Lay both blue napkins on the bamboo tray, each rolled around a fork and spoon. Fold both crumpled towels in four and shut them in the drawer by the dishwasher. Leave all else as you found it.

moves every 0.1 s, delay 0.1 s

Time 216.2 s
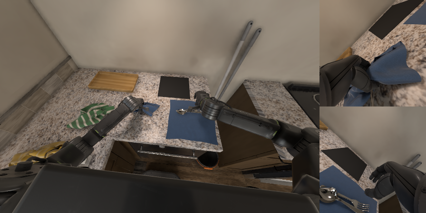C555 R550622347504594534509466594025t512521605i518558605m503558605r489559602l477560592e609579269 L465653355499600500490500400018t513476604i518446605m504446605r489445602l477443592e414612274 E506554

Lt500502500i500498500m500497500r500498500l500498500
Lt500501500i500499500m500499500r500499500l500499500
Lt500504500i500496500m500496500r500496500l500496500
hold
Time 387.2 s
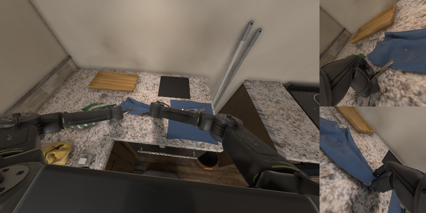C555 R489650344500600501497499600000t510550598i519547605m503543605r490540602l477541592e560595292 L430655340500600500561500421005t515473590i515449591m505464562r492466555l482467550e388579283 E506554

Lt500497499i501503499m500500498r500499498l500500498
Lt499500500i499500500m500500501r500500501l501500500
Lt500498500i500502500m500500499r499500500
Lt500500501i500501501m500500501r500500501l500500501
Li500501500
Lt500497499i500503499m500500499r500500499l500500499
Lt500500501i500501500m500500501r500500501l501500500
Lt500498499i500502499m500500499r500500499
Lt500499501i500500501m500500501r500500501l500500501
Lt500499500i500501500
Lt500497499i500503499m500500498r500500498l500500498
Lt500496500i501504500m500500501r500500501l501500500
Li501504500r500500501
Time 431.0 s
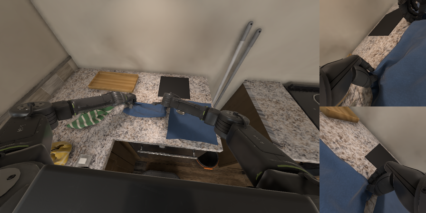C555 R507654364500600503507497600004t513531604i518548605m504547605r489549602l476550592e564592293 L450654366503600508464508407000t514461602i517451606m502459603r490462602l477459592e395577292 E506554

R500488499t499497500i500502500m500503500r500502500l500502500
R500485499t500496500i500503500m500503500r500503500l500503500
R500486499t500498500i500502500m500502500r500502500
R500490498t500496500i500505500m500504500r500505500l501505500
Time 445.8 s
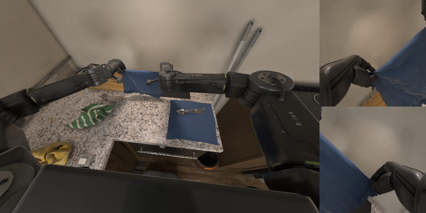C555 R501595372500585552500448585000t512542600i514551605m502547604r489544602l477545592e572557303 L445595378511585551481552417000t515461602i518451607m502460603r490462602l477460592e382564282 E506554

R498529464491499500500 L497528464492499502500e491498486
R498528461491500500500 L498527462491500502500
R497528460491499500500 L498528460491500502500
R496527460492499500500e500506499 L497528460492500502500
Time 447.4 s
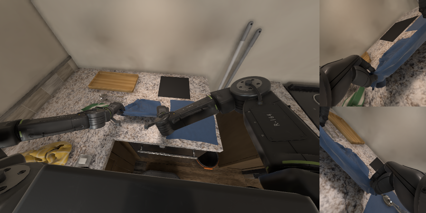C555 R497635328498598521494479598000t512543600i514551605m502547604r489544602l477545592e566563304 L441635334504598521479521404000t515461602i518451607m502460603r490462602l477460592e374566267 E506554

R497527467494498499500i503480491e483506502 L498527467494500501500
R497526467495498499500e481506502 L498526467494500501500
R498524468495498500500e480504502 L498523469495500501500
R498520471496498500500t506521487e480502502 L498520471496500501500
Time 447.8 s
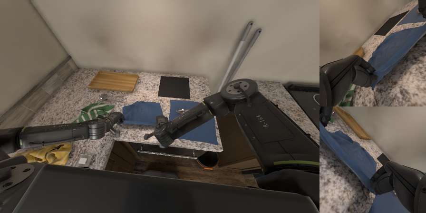C555 R496645318499599515492485599000t511543600i513551605m502547604r489544602l477545592e561566305 L440645323503599514479514403000t515461602i518451607m502460603r490462602l477460592e374568265 E506554

R499515477497499500500e483500502 L499515477497501501500
R499511483498499500500e486500501 L500511482
R500507490 L500507489
R501503495499500500500
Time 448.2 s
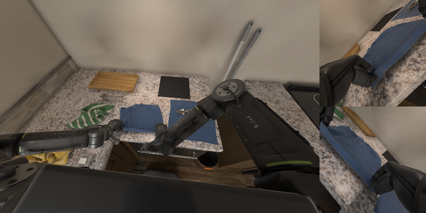C555 R495651309499599511490489599000t511543600i513551605m502547604r489544602l477545592e555567305 L439650315502599510479510403000t515461602i518451607m502460603r490462602l477460592e374569263 E506554

Rm502492496r500499500
hold
Rm501492496 L501499499
hold
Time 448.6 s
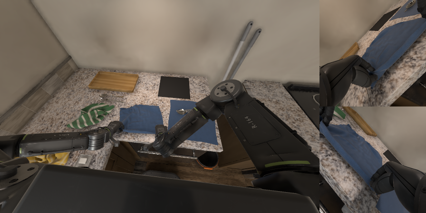C555 R495652308499599510490490599000t512543600i514551605m504547605r489543602l477545592e554567305 L439652314502600510478510403000t515461602i518451607m502460603r490462602l477460592e374569263 E506554

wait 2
Rt505518489i503481492r500501500 Lt502476486i498523490m501505498r500499501l500499500
R500500498t503507497i503487496m501496498r500503500l500502500 L501500499t500488494i499515494m501500499r500496501l499496500
Rt500493503i501494499m501500500r500505500l500504500 Lt498503501i499505498m500495501r500493500l500493500
Rt498488505i498498500m500503501l500505500 Lt498508503i499502499m500493502r500493500l500492500
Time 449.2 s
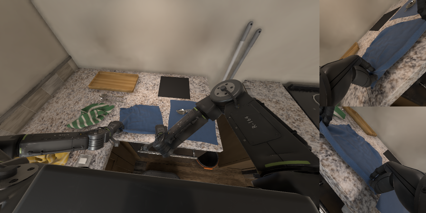C555 R495652308499599510490490599000t514543600i520550605m503545604r489544602l477546592e554567305 L439652314502600510478510403000t515461602i518450607m502459604r490460602l477459592e374569263 E506554

R501500499t499486505i498498500r500503500 Lt497509503i499502498m501493502r500493500l501493500
Rt499488503m500502501 Lt498508502r500496500l500496500
Rt500492501i500504500m500505501r500505500l500504500 Lt499507500i500496499m501495500r500494500l500495500
R501500499t500496500m500504500 L501500499t500504500l500495500
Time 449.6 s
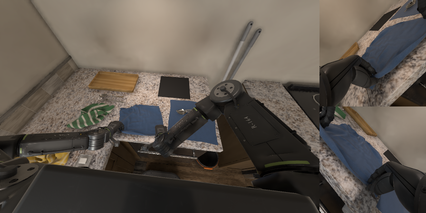C555 R495652308499599510490490599006t512530605i517548606m503548605r489548602l477550592e554567305 L439652314502600510478510403004t513469605i518453605m503452605r490452602l477451592e374569263 E506554

R500501499i500505500m500504500r500505500l500504500 Lt500503500i500495501m500496500r500495500l500495500
Rt500497500i500505500m500504500r500504500l500505500 L501501499t500503500i500496501m500496500r500496500l500496500
Rr500503500 Ll500497500
hold
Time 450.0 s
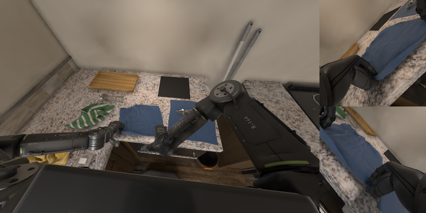C555 R495652308499599510490490599015t512525605i518553605m503553605r489554602l476555592e554568305 L439652314502600510478510403014t512474605i518448605m504447605r490447602l477445592e374569263 E506554

Li500499500
hold
Rt500498500i500502500m500502500r500502500l500502500 Lt500502500i500498500m500499500r500498500l500498500
hold
R501500499 Lm500499500
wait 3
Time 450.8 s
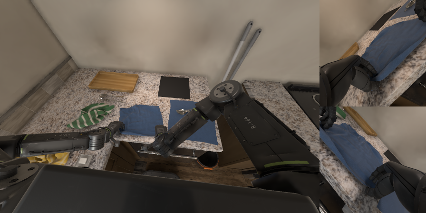C555 R495653308499599510490490599023t512522605i518557605m503557606r489557602l476559592e554568305 L439652314502600510478510403020t512477605i518444606m504444605r490443602l477442592e374570263 E506554

Rt501499500i500501500m500501500r500501500 Lt501501500i500499500m500499500
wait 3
R501491499e496488503 L501491498
R501476499e494471506 L501477499
R498468500500499500500i500499500m500499500e490464506 L499470506500499500500t500497500i500502500r500504500l500504500
R493472504 L497476518499498500500t500490498i500505499m500502500r500506500l500506500
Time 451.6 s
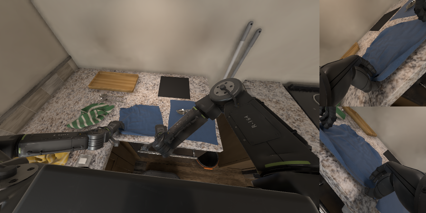C555 R495650308499599510490490599025t513521605i518558605m503558606r489558602l476559592e553564306 L439650313502600510478510403022t513478605i518443606m504443605r490443602l477442592e373568262 E506554

R485482509500498499500t500501500i500498500m500498500r500498500l500499500 L493487534498497501500t500495500i500505500m500505500r500504500l500504500
R478489514500496499500e494499500 L490494551498497501500
R471492518500495500500t500504499r500497500l500498500e498510499 L488496563498497501500t500498501i500504500m500505500r500503500l500503500
R466494520500494500500t500509498i500496499m500497499e499522497 L487497568498496501500t500498500i500502500m500501500r500505500l500505500
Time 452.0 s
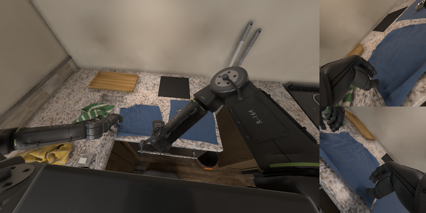C555 R490642311499599510488490599023t513521605i518556605m503556606r489557602l476559592e550557308 L437644323501600508481508402012t513472604i518448605m504447605r490448602l477447592e374566265 E506554

R463496519500493500500t500503500i500499500m500499500r500498500l501497500e497527496 L489498563498496501500t501488496i500507498m500503499r500504500l500503500
R461498517500492500500t500509498i500495499m500497499e494530495 L492500553498496501500t500498500i500502500m500502500
R460501514500490501500t500499501i500500501m500498500r500498500l500498500e491532493 L494503540498497501500t500491497i500504498m500503499l501500500
R459504512501489501500t500504499i500498500e488534491 L496508530t499504502i500499501m500501501
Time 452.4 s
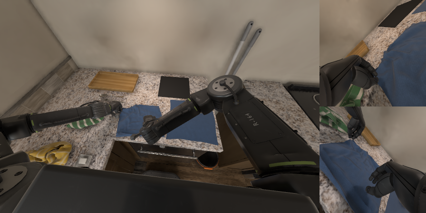C555 R478641317499600509481491598014t513527604i518554605m503554605r489555602l477556592e549564306 L433644344501600505485505401001t513465603i518453604m504450605r490452602l476450592e378568273 E506554

R463506510501489501500t501509497i500495499m500497499l500499500e488533490 L498511521499498500500t500497499i500502500m500501500
R470506507501490501500t500498500i500499500m500499500r500499500e490530490 L500511514t502487494i499508497m500504498
R479504504501492501500e493520493 L501508508t500499500i500501500m500501500
R489502501e496513495 Lt500505502i500498501
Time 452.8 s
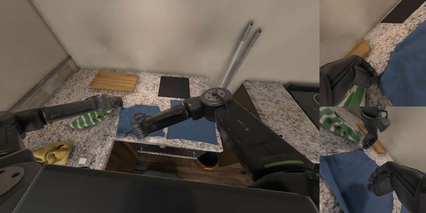C555 R465643321498600509469491595004t514534602i518550605m503551604r489553602l477555592e545575303 L432647353501600503487503401000t513463603i517455605m504452605r490452602l477450592e382571279 E506554

hold
hold
Rt500499501
hold
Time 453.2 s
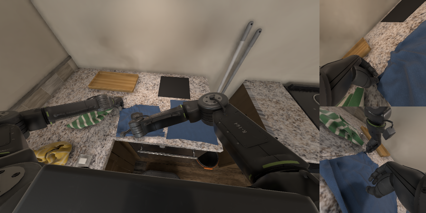C555 R462643322497600509465490593012t513527604i518552605m503552605r489553602l477555592e544578302 L432648354501600503488503401002t513468604i517453605m504453605r490452602l477450592e382572279 E506554

R500500500 L500499499
R493500500499498500500e495506497
R484500501499496500500e491512494 L500499499
R474501502498493499500e484519490 L499500500
R467502503498492499500e478523487 L499501500
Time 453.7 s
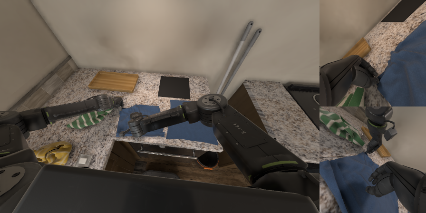C555 R460644322497600508464491593013t513526605i518552605m503552605r489553602l477555592e543579301 L431648354500600503488503401003t513468604i517453606m504452605r490452602l477450592e382572279 E506554

R467504503497492499500e476522485 L499502501
R471506503498493500500e478520485 L500503500
R479508502499494500500e483516487 L500504500
R487510501e488515488 L501505499
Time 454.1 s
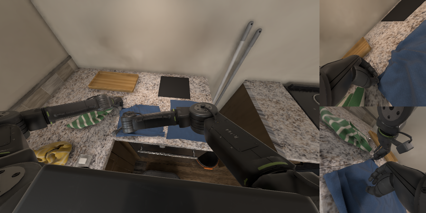C555 R450645323498600505455495589013t513526605i518552605m503552605r489553602l477555592e536586297 L431649355501600503488503401003t513468604i517453606m504452605r490452602l477450592e383572280 E506554

R493513499500498500500e492517487 L501506499
R498516499e495520486 L501507499
R500517498e497519486 L500507499
R501515499e498516488 L501506499
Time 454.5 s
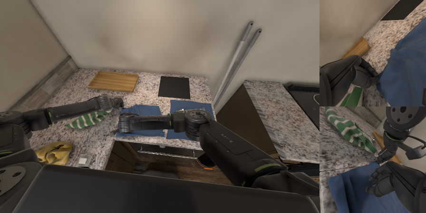C555 R446649324498600504452496588013t513526605i518552605m503552605r489553602l477555592e533592292 L431651355501600503487503401003t513468604i517453606m504452605r490452602l477450592e383573280 E506554

R501509499
hold
hold
hold
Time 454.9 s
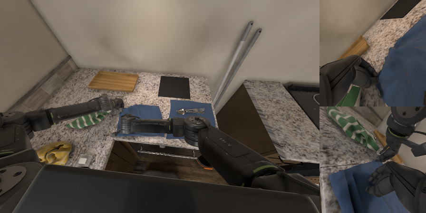C555 R446653324498600504452495588013t513526605i518552605m503552605r489553602l477555592e532596290 L431653355501600503488503401003t513468604i517453606m504452605r490452602l477450592e384574280 E506554

R501500499
R501501499
R501503499
R501504499
hold
R501505500 L500500499
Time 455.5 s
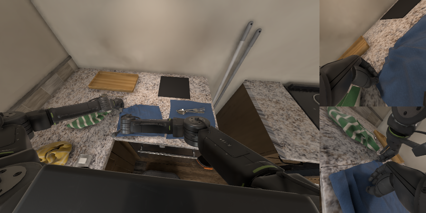C555 R446653324498600504452495588013t512527605i518552605m503552605r489553602l477555592e532596290 L431653355500600503488503401003t513468604i517453606m504452605r490452602l477450592e384574281 E506554

hold
R501504500
Rt501499500
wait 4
L501501499
L501503500
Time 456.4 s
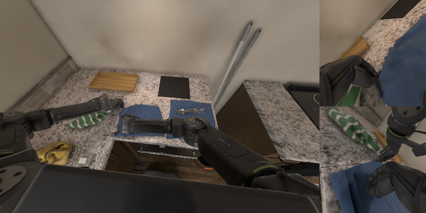C555 R445653324498600504452496588013t512526604i518552605m503552605r489553602l477555592e532596290 L431653355500600503488503401003t513468604i517453606m504452605r490452602l477450592e384574281 E506554

Rt502499501 L501505500
R501505500 L500505500
L500506499t500501500
R501505500 L500505500
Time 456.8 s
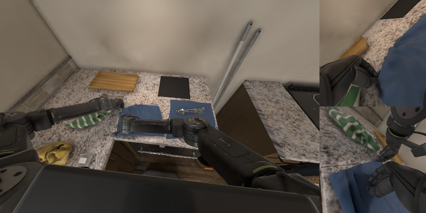C555 R445653325498600504452495588012t512527604i518552605m503552605r489553602l477555592e531596290 L431653356501600503488503401002t513468604i517453606m504452605r490452602l477450592e384574281 E506554

L500504500
hold
Lt500502501
Rt503497501
hold
